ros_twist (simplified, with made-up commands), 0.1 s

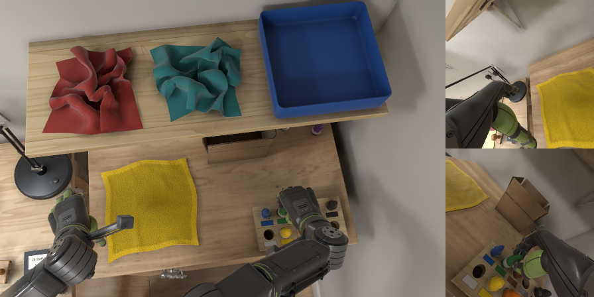R 289 -502 95, 5 -5 -100, 97 -22 6, 9, tips 15 34 125, 24 59 125, 6 58 125, -10 43 56, -22 42 51. L 482 -94 177, 0 0 -100, -100 0 0, 96, tips 15 12 123, 21 -106 124, 4 -106 125, -13 -107 122, -28 -104 102. Base. Camera 230 -273 1044, 27 -17 -95, -50 -87 1

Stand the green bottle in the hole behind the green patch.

right_twist: {linear: {x: -0.002, y: 0.004, z: -0.022}, angular: {x: 0.00, y: 0.00, z: 0.00}}
right_gripper: {position: 0.000}
right_thumb: {thumb_x: 0.000, thumb_y: 0.000, thumb_z: 0.000}
right_index: {index_x: 0.000, index_y: 0.000, index_z: 0.000}
right_middle: {middle_x: 0.000, middle_y: 0.000, middle_z: 0.000}
right_ring: {ring_x: 0.000, ring_y: 0.000, ring_z: 0.000}
right_little: {little_x: 0.000, little_y: 0.000, little_z: 0.000}
left_twist: {linear: {x: 0.000, y: 0.000, z: 0.000}, angular: {x: 0.00, y: 0.00, z: 0.00}}
left_gripper: {position: 0.096}
left_thumb: {thumb_x: 0.000, thumb_y: 0.000, thumb_z: 0.000}
left_index: {index_x: 0.000, index_y: 0.000, index_z: 0.000}
left_middle: {middle_x: 0.000, middle_y: 0.000, middle_z: 0.000}
left_ring: {ring_x: 0.000, ring_y: 0.000, ring_z: 0.000}
left_little: {little_x: 0.000, little_y: 0.000, little_z: 0.000}
cmd_vel: {linear: {x: 0.000, y: 0.000}, angular: {z: 0.00}}
